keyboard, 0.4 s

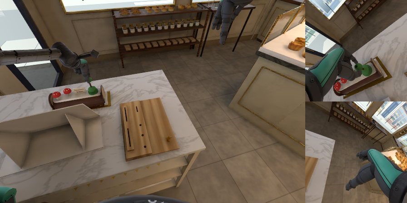R 222 186 485, 0 100 0, 12 0 99, 96, tips 15 -12 123, 21 106 124, 4 106 125, -13 107 122, -28 104 102. L -334 449 576, 0 100 0, 24 0 -97, 13, tips 15 -27 125, 15 -66 126, 7 -44 69, -10 -41 61, -21 -40 55. Base. Camera 626, 0 74 68, 100 0 0

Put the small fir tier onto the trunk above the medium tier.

L> a5 f9 w2 x13
